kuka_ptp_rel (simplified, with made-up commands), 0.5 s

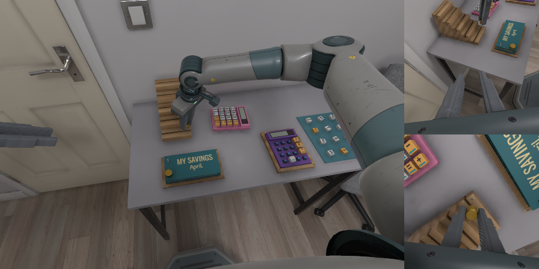R joints 83 23 -99 98 -104 71 -147, 624 -37 77, 13 12 -98, -70 72 -1, 25. L joints 10 73 -1 125 -80 66 -26, 501 333 244, 35 -61 -71, -87 -50 0, 30. Torso joints 721. Base. Head -10 53. Camera 129 -11 658, 60 -11 -80, -17 -98 0

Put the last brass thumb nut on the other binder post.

R: PTP_REL {A1 0.18, A2 -5.80, A3 -2.59, A4 9.13, A5 -1.46, A6 -0.31, A7 -5.41}
R: GRIP(0.4)
L: PTP_REL {A1 0.22, A2 -0.02, A3 -0.14, A4 0.00, A5 -0.01, A6 0.07, A7 0.09}
